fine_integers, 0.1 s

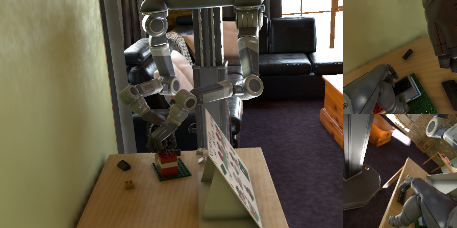R 300 -170 65, 0 0 -100, -14 99 0, 77, tips 15 0 124, 24 92 125, 6 93 125, -10 40 66, -22 39 59. L 459 -114 69, -6 3 -100, -47 88 6, 26, tips 17 -18 106, 17 -75 108, 6 -43 69, -10 -43 60, -22 -40 54. Base. Camera 2005 337 777, -92 -24 -32, -23 97 -8
29986,-17010,6460,-2269,31314,12,7712,1521,45,12394,2351,9246,12546,597,9267,12548,-984,3992,6582,-2152,3929,5926,45886,-11439,6874,7577,-29988,-726,2638,1651,-1804,10627,1665,-7543,10762,606,-4341,6882,-992,-4252,5969,-2176,-3995,5428,0,0,0

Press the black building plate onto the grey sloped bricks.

30014,-17001,6430,-2272,31316,-1,7746,1471,-11,12397,2345,9321,12534,591,9336,12546,-985,3995,6597,-2138,3893,5895,45904,-11416,7609,7584,-29984,-732,2228,1651,-2204,10627,1665,-7143,10762,606,-4341,7382,-992,-4052,6569,-2076,-3895,5928,10,-8,2
